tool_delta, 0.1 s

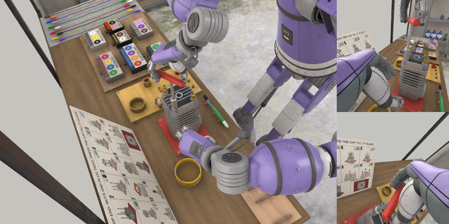R -61 555 522, -1 100 0, -90 -1 45, 57, tips -2 10 122, 23 80 125, 11 84 126, -10 40 65. L 14 678 406, 15 78 60, 91 13 -40, 49, tips 15 -15 124, 24 -78 126, 6 -79 125, -10 -41 66. Base. Camera 891, -9 80 59, 99 11 0

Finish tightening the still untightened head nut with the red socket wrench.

R496501499498501472497t517502502i500500501m495498499r500500500 L500500500500500500499t500501500m500500500r500500499 B500500500
